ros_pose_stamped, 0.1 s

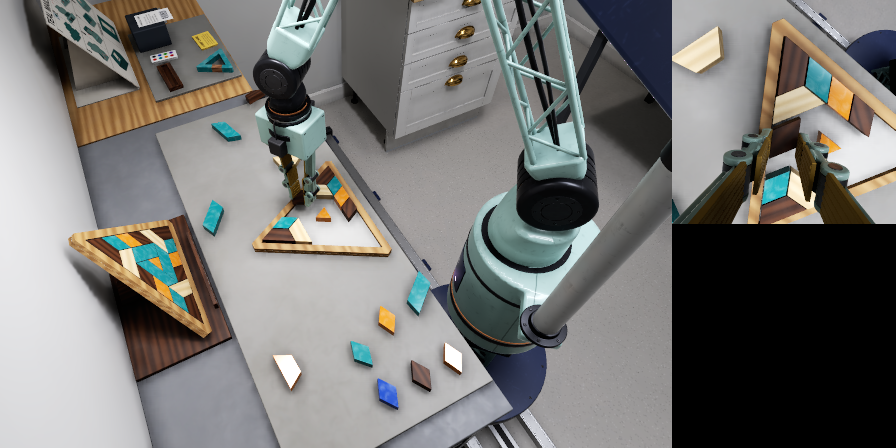R 552 40 76, -4 2 -100, -96 26 5, 32. Base. Camera 250 681 926, 19 -55 -81, -95 -30 -1
pose: {position: {x: 0.5519, y: 0.0404, z: 0.0760}, orientation: {x: 0.607, y: -0.795, z: -0.022, w: 0.009}}
gripper: {position: 0.0322}
base: {forward: 0.0000, left: 0.0000, turn_left: 0.000}

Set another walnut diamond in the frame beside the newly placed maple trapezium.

pose: {position: {x: 0.5519, y: 0.0404, z: 0.0710}, orientation: {x: 0.608, y: -0.793, z: -0.032, w: 0.010}}
gripper: {position: 0.0225}
